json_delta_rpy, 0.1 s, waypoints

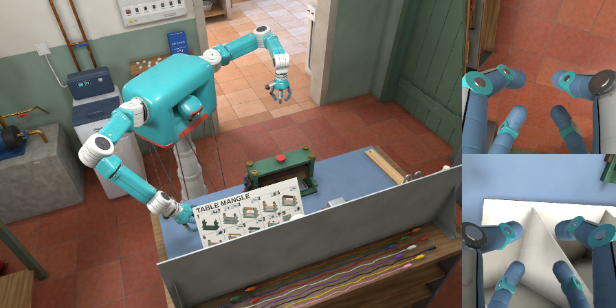R 466 -397 142, 33 48 -81, 83 26 49, 42, tips 0 -27 123, 27 0 123, 0 28 123, -28 0 123. L 398 373 263, 0 0 -100, -90 -44 0, 35, tips 0 24 123, 24 0 123, 0 -25 123, -24 0 123. Base. Camera 1164 -958 1292, -48 56 -67, 80 59 -8

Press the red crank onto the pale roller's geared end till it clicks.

{"right": {"position": {"x": -2.1, "y": -41.7, "z": -10.6}, "rotation": {"roll": -13.9, "pitch": -0.3, "yaw": 16.9}, "index": {"index_x": 0.1, "index_y": 0.0, "index_z": 0.0}, "middle": {"middle_x": 0.0, "middle_y": 0.6, "middle_z": -0.1}, "ring": {"ring_x": -0.1, "ring_y": 0.0, "ring_z": -0.1}}, "left": {"position": {"x": 0.0, "y": -0.1, "z": -0.3}, "rotation": {"roll": 0.0, "pitch": -0.2, "yaw": -0.1}, "thumb": {"thumb_x": 0.0, "thumb_y": -0.7, "thumb_z": 0.0}, "index": {"index_x": 0.4, "index_y": 0.0, "index_z": -0.2}, "middle": {"middle_x": 0.0, "middle_y": -0.1, "middle_z": 0.0}, "ring": {"ring_x": -0.1, "ring_y": 0.0, "ring_z": 0.0}}, "base": {"forward": 0.2, "left": -0.1, "turn_left": 0.0}}
